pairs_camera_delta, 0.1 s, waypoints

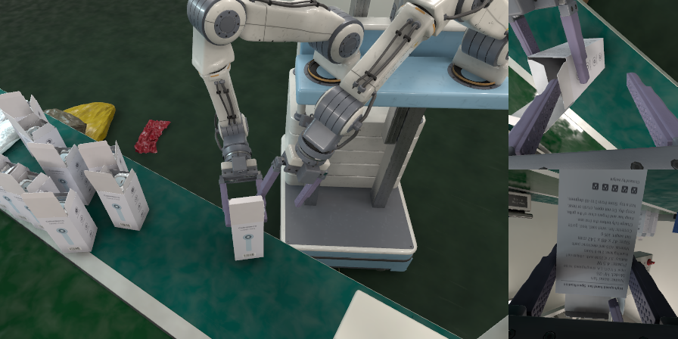R -18 107 817, 14 87 -48, 99 -11 8, 67. L 55 61 794, -36 66 66, 92 14 36, 80. Camera 819, -1 -67 -74

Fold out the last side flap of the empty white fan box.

R: position x=+0 y=+0 z=-1 rotation rx=+0.2 ry=-0.3 rz=+0.4 grip=-2 | L: position x=-4 y=+3 z=+3 rotation rx=-0.4 ry=+0.3 rz=-0.2
